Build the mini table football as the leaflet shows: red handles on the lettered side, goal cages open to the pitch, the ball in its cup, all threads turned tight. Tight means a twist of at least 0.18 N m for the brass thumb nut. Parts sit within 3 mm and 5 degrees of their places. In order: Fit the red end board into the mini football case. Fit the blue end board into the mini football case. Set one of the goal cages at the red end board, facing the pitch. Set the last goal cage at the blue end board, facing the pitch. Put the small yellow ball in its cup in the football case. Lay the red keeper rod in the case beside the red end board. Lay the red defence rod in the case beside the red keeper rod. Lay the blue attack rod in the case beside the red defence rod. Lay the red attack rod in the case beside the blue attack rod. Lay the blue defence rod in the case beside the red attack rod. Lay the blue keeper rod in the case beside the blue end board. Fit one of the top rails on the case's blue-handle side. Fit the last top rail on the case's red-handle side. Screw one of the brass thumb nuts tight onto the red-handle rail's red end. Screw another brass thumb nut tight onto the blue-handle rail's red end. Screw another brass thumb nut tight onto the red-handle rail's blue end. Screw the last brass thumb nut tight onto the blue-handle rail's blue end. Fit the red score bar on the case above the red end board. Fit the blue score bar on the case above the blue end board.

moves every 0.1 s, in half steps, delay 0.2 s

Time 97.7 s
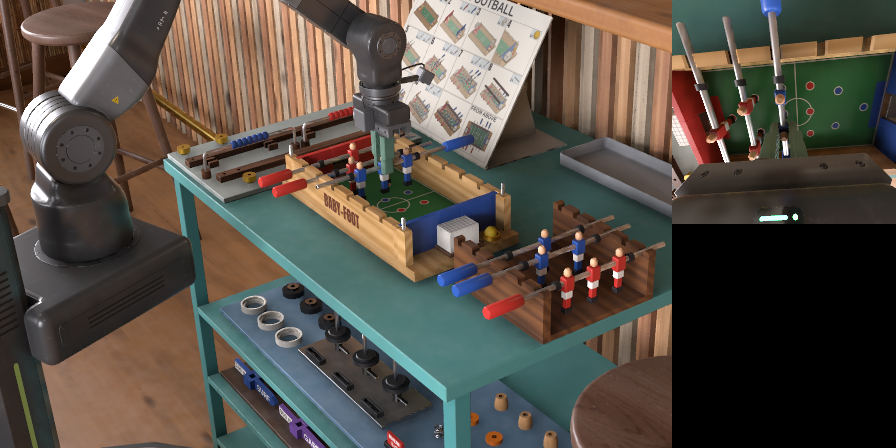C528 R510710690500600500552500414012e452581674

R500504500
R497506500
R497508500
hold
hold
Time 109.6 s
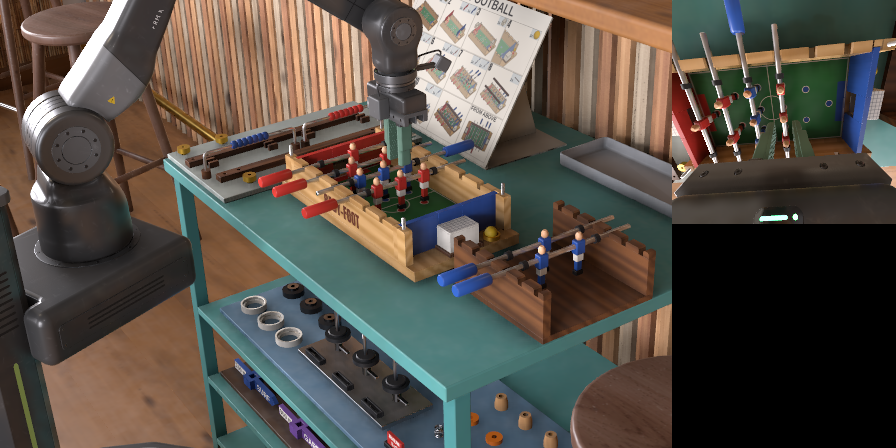C528 R517700679500600500551500414024e451578666

R536500440500574500500
R546500426500590500500
R550498421500598500500
R552498420499600498500
R552498420499600498500
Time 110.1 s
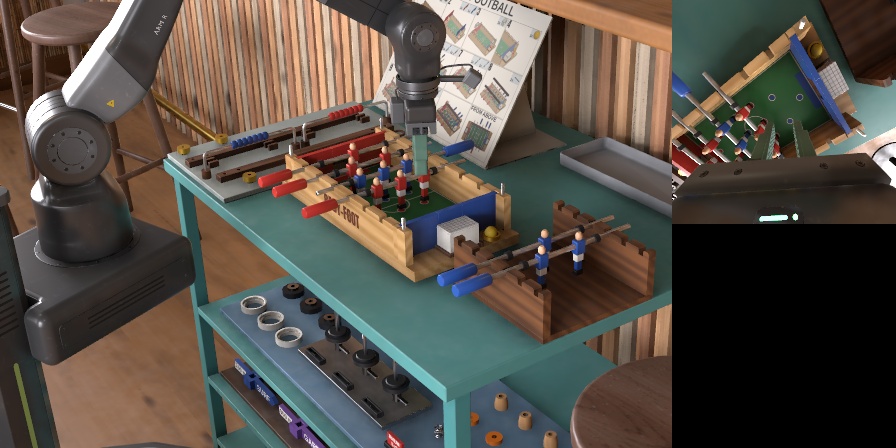C528 R528699662499600500482500402026e458581658

R549498420500602500500
R549498420500602500500
R550498418499600498500
R552498420499600498500
R550498421499602498500
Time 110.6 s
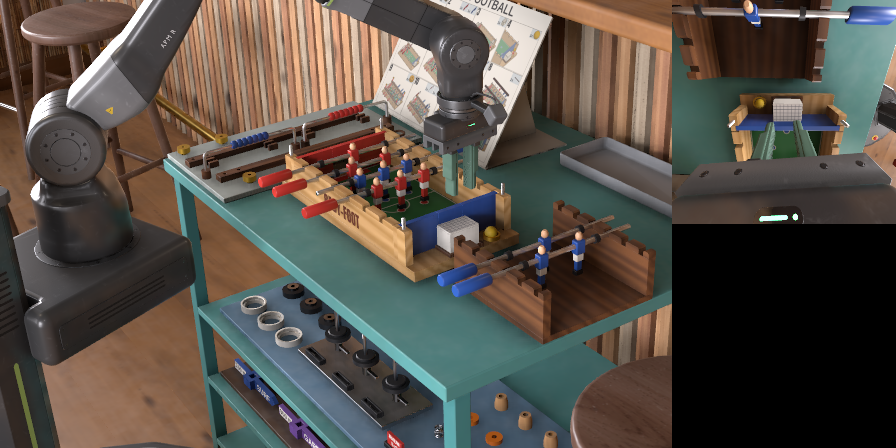C528 R542699640499600500410500456026e467587647

R550498421499602498500
R550498418500600500500
R550498418500600500500
R548498425499596498500
R543498433499588498500
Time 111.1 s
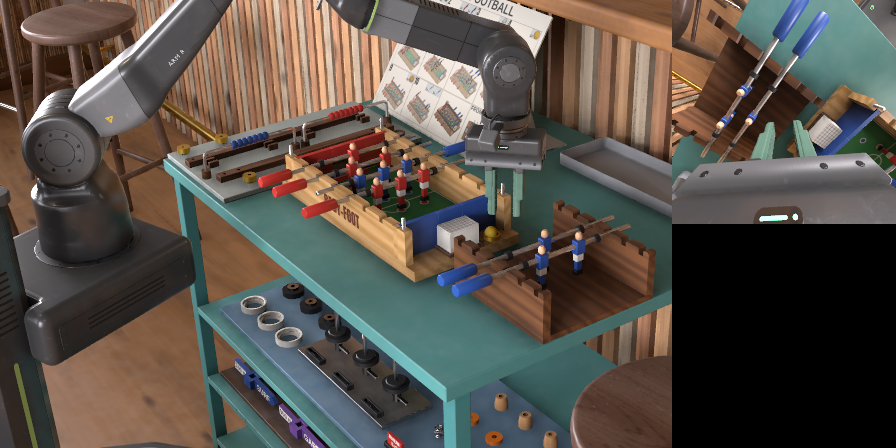C528 R555699621499600500408499539026e475595638

R533500445499568498500
R519504465500542500500
R509508484500522500500
R501514494
R497512500
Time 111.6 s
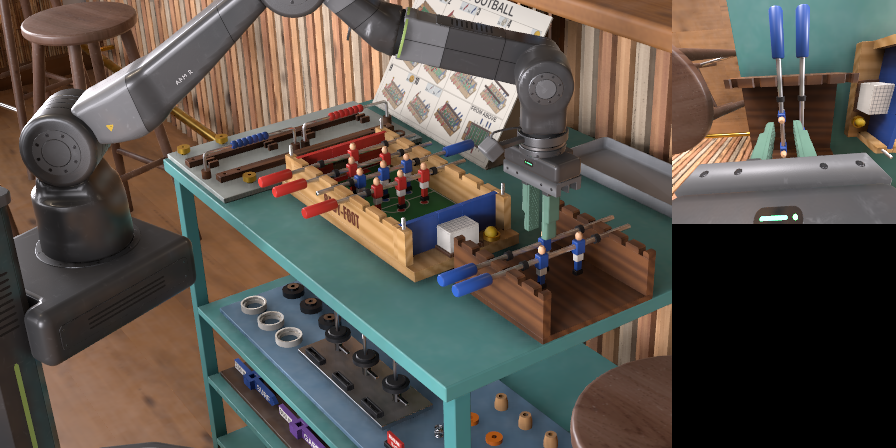C528 R565700607499600500448499585026e482605630

hold
R498498501
hold
hold
R499508498499498498500
R500520497
